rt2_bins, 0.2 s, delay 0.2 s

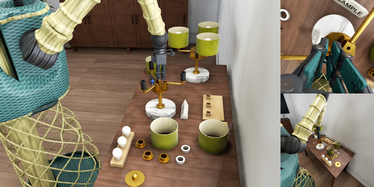R 650 -244 222, 0 0 -100, -43 -90 0, 9. Base. Camera 0 -1370 937, 35 77 -53, 89 -46 -7

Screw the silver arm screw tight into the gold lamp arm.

0 128 128 128 128 128 128 200 128 128 128
